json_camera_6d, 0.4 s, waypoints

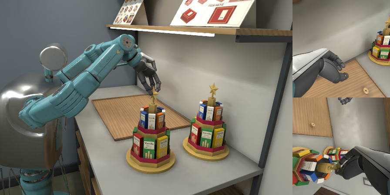R 26 -23 868, 30 95 -5, 66 -16 73, 2, tips 14 36 124, 21 54 125, 1 52 125. L 21 -129 1218, 13 99 0, -90 12 -42, 18, tips 16 -30 124, 21 -63 125, 4 -63 126. Base. Camera 568, 3 -95 -32
{"right": {"position": [0.026, -0.023, 0.868], "rotation": [-0.691, 0.252, 0.677, 0.659, -0.165, 0.734], "gripper": 0.002, "thumb": [0.014, 0.036, 0.124], "index": [0.021, 0.054, 0.125], "middle": [0.001, 0.052, 0.125]}, "left": {"position": [0.021, -0.129, 1.218], "rotation": [0.421, -0.055, -0.905, -0.898, 0.118, -0.424], "gripper": 0.018, "thumb": [0.016, -0.030, 0.124], "index": [0.021, -0.063, 0.125], "middle": [0.004, -0.063, 0.126]}, "base": [0.000, 0.000, 0.000]}

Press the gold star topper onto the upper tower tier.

{"right": {"position": [0.026, -0.029, 0.866], "rotation": [-0.683, 0.255, 0.685, 0.667, -0.165, 0.727], "gripper": 0.000, "thumb": [0.021, 0.076, 0.101], "index": [0.019, 0.028, 0.110], "middle": [0.006, 0.038, 0.117]}, "left": {"position": [0.022, -0.129, 1.217], "rotation": [0.424, -0.051, -0.904, -0.897, 0.112, -0.427], "gripper": 0.018, "thumb": [0.017, -0.030, 0.125], "index": [0.021, -0.063, 0.125], "middle": [0.004, -0.064, 0.125]}, "base": [0.000, 0.000, 0.000]}
